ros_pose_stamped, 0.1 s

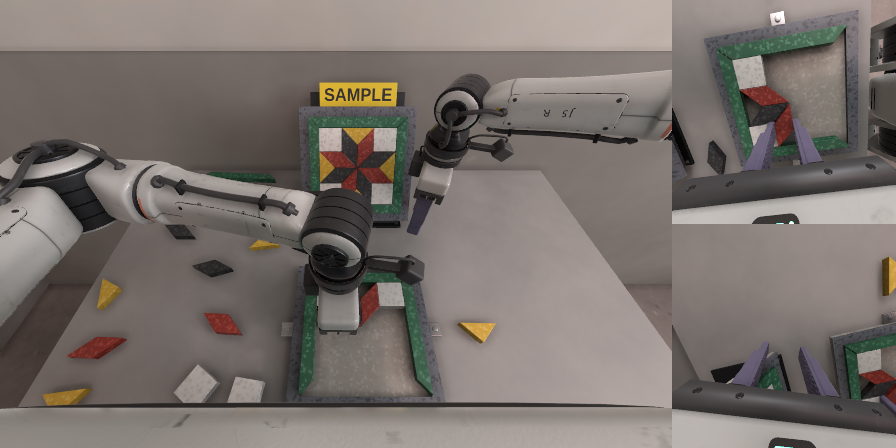R 499 -180 55, 0 0 -100, -92 38 0, 56. L 294 -4 38, 1 -1 -100, -100 1 -1, 32. Base. Head 0 53. Camera 145 0 497, 61 0 -79, 0 -100 0
right_pose: {position: {x: 0.4994, y: -0.1796, z: 0.0549}, orientation: {x: -0.556, y: 0.831, z: -0.001, w: 0.000}}
right_gripper: {position: 0.0556}
left_pose: {position: {x: 0.2940, y: -0.0043, z: 0.0384}, orientation: {x: -0.703, y: 0.711, z: -0.004, w: 0.000}}
left_gripper: {position: 0.0322}
base: {forward: 0.0000, left: 0.0000, turn_left: 0.000}
head: {pan: -0.001, tilt: 0.918}

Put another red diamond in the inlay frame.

right_pose: {position: {x: 0.4994, y: -0.1796, z: 0.0548}, orientation: {x: -0.555, y: 0.832, z: -0.001, w: 0.001}}
left_pose: {position: {x: 0.2950, y: -0.0043, z: 0.0385}, orientation: {x: -0.704, y: 0.711, z: -0.004, w: 0.000}}
left_gripper: {position: 0.0472}
head: {pan: -0.002, tilt: 0.916}
